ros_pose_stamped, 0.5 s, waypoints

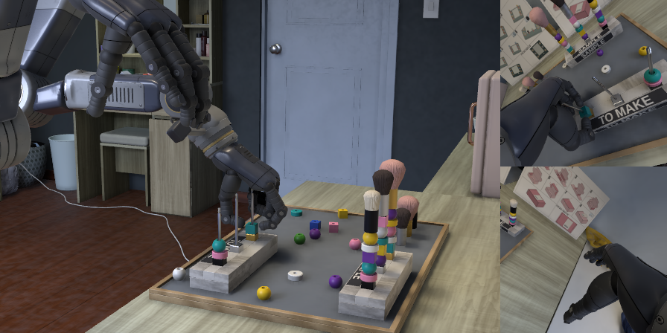R 460 -245 1098, 0 0 -100, 100 0 0, 96, tips 15 -12 123, 21 106 124, 4 106 125, -13 107 122, -28 104 102. L 418 139 852, 0 0 -100, -100 -9 0, 12, tips 18 -28 106, 18 -66 107, 6 -45 66, -10 -41 59, -22 -41 53. Base. Camera 822 -856 1198, -37 90 -22, 92 38 1
right_pose: {position: {x: 0.4599, y: -0.2451, z: 1.0977}, orientation: {x: -0.707, y: -0.707, z: 0.001, w: 0.000}}
right_gripper: {position: 0.0960}
right_thumb: {thumb_x: 0.0149, thumb_y: -0.0120, thumb_z: 0.1231}
right_index: {index_x: 0.0211, index_y: 0.1056, index_z: 0.1242}
right_middle: {middle_x: 0.0039, middle_y: 0.1063, middle_z: 0.1253}
right_ring: {ring_x: -0.0125, ring_y: 0.1067, ring_z: 0.1216}
right_little: {little_x: -0.0282, little_y: 0.1043, little_z: 0.1022}
left_pose: {position: {x: 0.4176, y: 0.1391, z: 0.8525}, orientation: {x: -0.738, y: 0.674, z: 0.000, w: 0.001}}
left_gripper: {position: 0.0118}
left_thumb: {thumb_x: 0.0178, thumb_y: -0.0285, thumb_z: 0.1064}
left_index: {index_x: 0.0176, index_y: -0.0660, index_z: 0.1074}
left_middle: {middle_x: 0.0064, middle_y: -0.0445, middle_z: 0.0657}
left_ring: {ring_x: -0.0097, ring_y: -0.0413, ring_z: 0.0587}
left_little: {little_x: -0.0219, little_y: -0.0413, little_z: 0.0530}
base: {forward: 0.0000, left: 0.0000, turn_left: 0.000}

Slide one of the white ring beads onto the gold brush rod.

right_pose: {position: {x: 0.4598, y: -0.2449, z: 1.0977}, orientation: {x: -0.707, y: -0.707, z: 0.001, w: 0.000}}
left_pose: {position: {x: 0.4262, y: 0.1402, z: 0.9253}, orientation: {x: -0.738, y: 0.674, z: -0.001, w: 0.002}}
left_gripper: {position: 0.0189}
left_thumb: {thumb_x: 0.0168, thumb_y: -0.0236, thumb_z: 0.1065}
left_index: {index_x: 0.0167, index_y: -0.0702, index_z: 0.1075}
left_middle: {middle_x: 0.0064, middle_y: -0.0440, middle_z: 0.0732}
left_ring: {ring_x: -0.0097, ring_y: -0.0402, ring_z: 0.0641}
left_little: {little_x: -0.0209, little_y: -0.0393, little_z: 0.0573}
base: {forward: -0.0001, left: 0.0000, turn_left: 0.000}
